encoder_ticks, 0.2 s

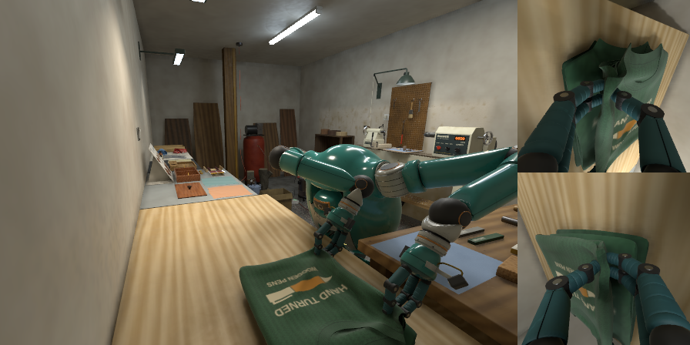R joints 134 1 -84 85 -105 99 127, 408 189 76, 55 -16 -82, -79 22 -58, 4, tips 0 -11 145, 12 9 146, -12 10 146. L joints 99 124 -87 124 -84 35 9, 472 432 78, 55 -15 -82, 79 -22 58, 3, tips 0 15 146, 12 -5 147, -12 -6 146. Torso joints 384. Base. Camera 970 621 474, -59 -78 -21, -80 60 0
3573,2059,1089,3014,848,3173,3496,4,0,-11,145,12,9,146,-12,10,146,3171,3454,1054,3454,1090,2450,2151,3,0,15,146,12,-5,147,-12,-6,146,384,0,0,2048

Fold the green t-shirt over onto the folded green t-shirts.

3574,2049,1092,3017,850,3178,3508,0,0,12,132,12,-9,137,-12,-9,137,3165,3471,1047,3466,1095,2439,2140,0,0,-11,131,12,17,135,-12,12,136,384,0,0,2048
